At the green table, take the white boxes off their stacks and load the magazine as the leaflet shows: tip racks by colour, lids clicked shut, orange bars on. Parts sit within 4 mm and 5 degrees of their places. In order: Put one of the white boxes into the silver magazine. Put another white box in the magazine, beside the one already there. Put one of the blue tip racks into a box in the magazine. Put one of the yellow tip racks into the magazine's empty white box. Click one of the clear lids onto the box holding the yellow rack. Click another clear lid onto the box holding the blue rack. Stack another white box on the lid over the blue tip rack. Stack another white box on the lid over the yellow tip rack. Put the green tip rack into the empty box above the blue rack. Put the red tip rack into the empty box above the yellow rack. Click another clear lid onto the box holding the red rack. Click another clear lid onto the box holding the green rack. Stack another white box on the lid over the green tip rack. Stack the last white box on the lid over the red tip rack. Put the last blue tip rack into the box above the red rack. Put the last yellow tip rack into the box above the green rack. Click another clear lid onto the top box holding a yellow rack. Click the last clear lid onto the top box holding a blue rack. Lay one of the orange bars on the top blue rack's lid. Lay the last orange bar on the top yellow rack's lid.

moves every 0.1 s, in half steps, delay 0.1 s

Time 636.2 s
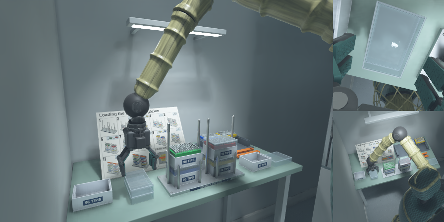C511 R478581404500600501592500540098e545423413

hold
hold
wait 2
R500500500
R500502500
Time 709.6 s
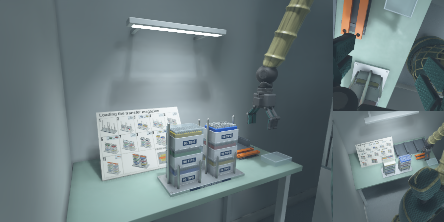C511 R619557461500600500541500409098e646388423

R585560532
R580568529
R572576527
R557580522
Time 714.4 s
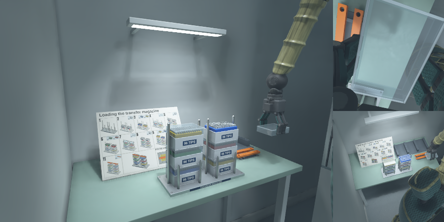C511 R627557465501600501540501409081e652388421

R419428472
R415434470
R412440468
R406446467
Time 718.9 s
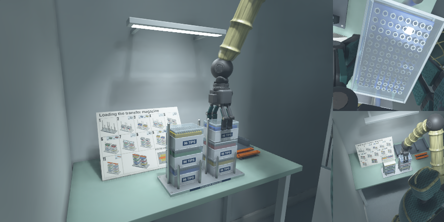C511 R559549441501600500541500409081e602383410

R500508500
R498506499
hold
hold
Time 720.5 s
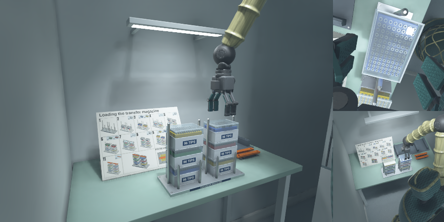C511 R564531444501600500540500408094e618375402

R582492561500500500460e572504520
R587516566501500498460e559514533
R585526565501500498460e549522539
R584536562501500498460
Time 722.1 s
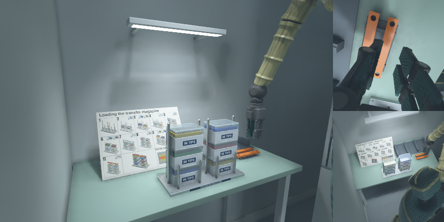C511 R621579487501600500540500408028e646411446

R502538501
R500516500
hold
hold
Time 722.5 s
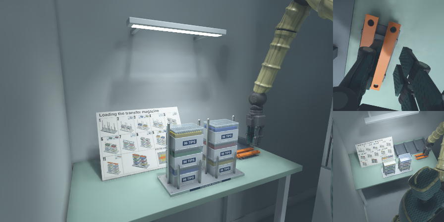C511 R621584487501600500540500408028e644415449

R498508496
R491518495
R477532491
R465542488
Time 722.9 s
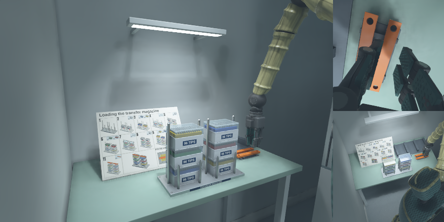C511 R619588486501600500540500408028e640417451

R468546488
R479544492500498500500
R491534495
R499522497
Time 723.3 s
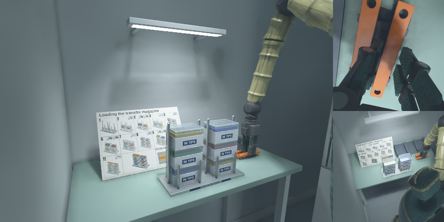C511 R614598484501600500541500409028e631424456

R501510498
hold
R498498499
R500498500500500500484
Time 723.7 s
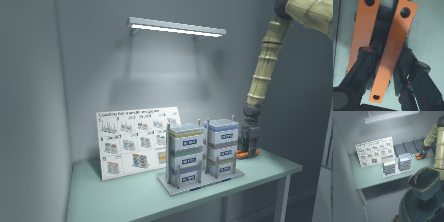C511 R614599484501600500541500409028e631426456

hold
hold
hold
hold
hold
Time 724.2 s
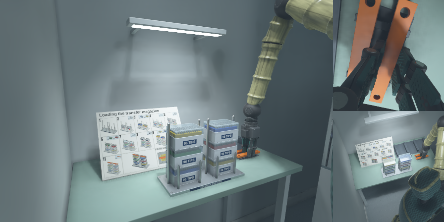C511 R614599484501600500541500409021e631426456

R499488497
R499472497
R498448499
R497426498
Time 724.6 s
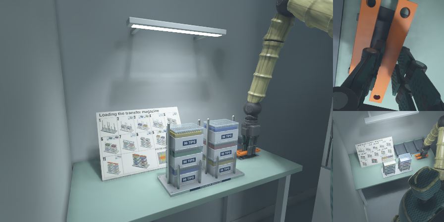C511 R614593485501600500541500409021e633421453

R492408493
R489398491
R481396484
R475398480
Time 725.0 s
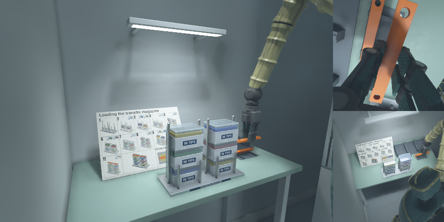C511 R612572483501600501541500409021e640405441

R467400473
R460404469
R455410462
R448416458
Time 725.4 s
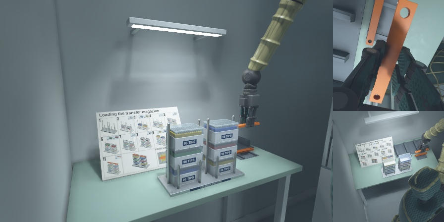C511 R604552476501600501541500409021e641391427

R440424452
R435430449
R431438445
R426446440
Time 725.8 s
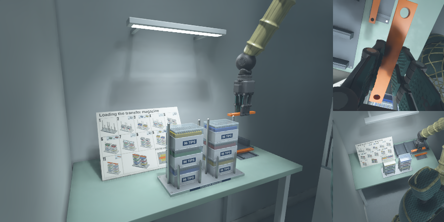C511 R591537465501600501541500409021e637381413

R423456438
R421462437
R418472435
R418484435
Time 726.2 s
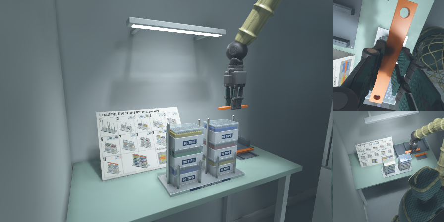C511 R574528452502600501541500409021e628375403

R425502442
R438518451
R464526471
R488526488
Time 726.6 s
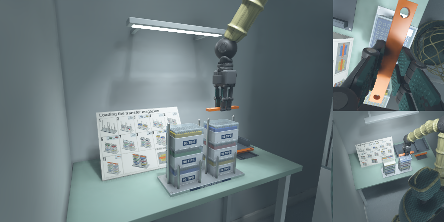C511 R562531442502600501541500409021e616374401

R499516497
hold
hold
R497498498
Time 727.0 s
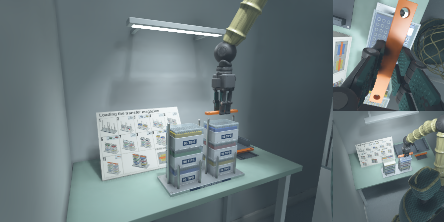C511 R562533442501600500541500409021e616375402

hold
hold
R502510501
R502520501
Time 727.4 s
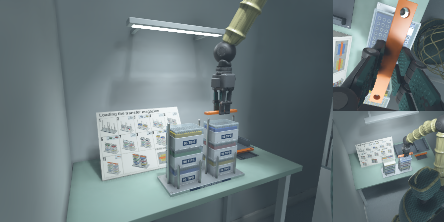C511 R562534442501600500541500409021e615376403

R500526500
R498528499
R499526497
R501524498
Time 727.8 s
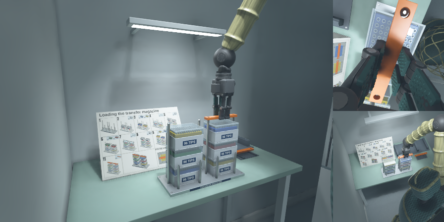C511 R562540442501600500541500409021e610378406

R501522498
R500518500500500500500
R500510500
hold
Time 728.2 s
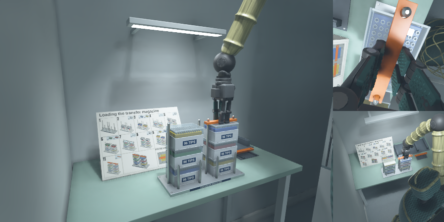C511 R562543442501600500540500409021e608380408

hold
R500504500500500500515
hold
hold
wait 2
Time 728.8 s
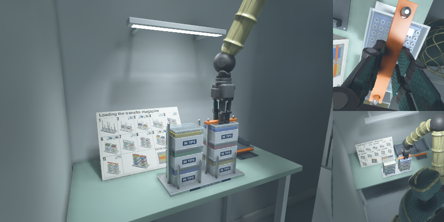C511 R562543442501600501540500409021e608380408

hold
hold
hold
R501498498
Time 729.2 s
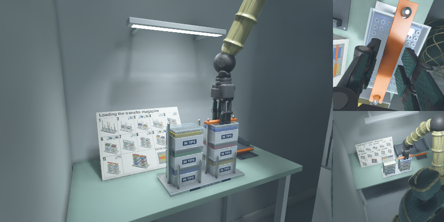C511 R562543442501600501540500409035e608380408

R501486498
R503466502
R508442507
R523440523
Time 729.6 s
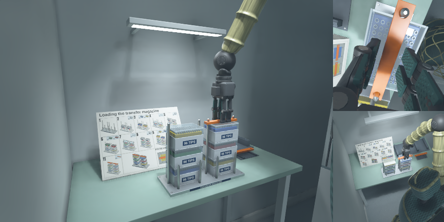C511 R562538442501600500540500409036e614377404

R549456550
R568482569
R575504577
R574516575501500498493
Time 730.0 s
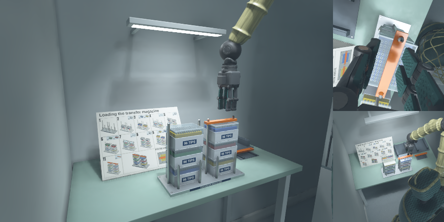C511 R574530453501600500540500409036e629377408

R572524571
R570530570
R570540570
R570546570
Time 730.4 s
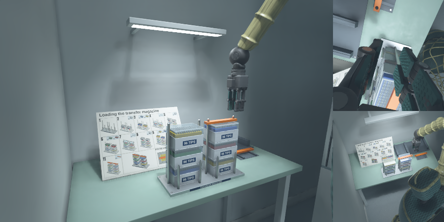C511 R589536469501600500541500409029e639383417

R567552568
R563558563
R558564558
R554572553
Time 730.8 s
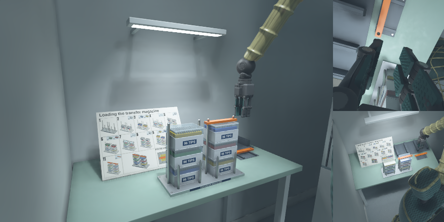C511 R603548483501600500540500409029e646393429

R552580550
R543588542
R535594535
R525594524
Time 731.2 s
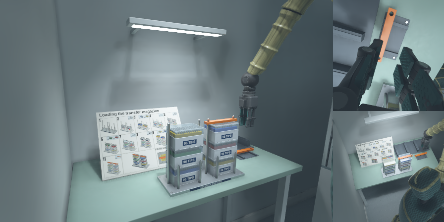C511 R614565494501600500540500409029e648407442

R515586514
R506568506
R500546500
R499524497
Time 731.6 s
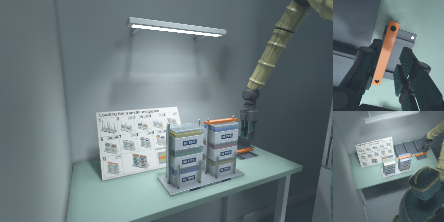C511 R617582497501600500540500409029e644418451

hold
hold
hold
hold
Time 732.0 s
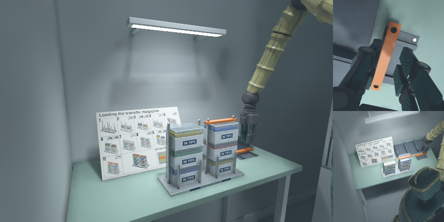C511 R617584497501600501540500409029e644418451

R497508498
R490518497
R477530491
R465540484
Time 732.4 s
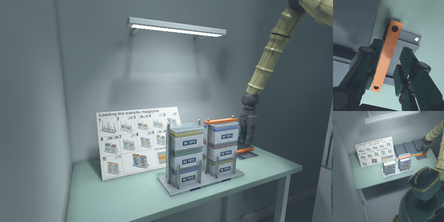C511 R614588496501600501540500409029e640421453

R470546484
R480544490
R491534495499500502500
R498522499
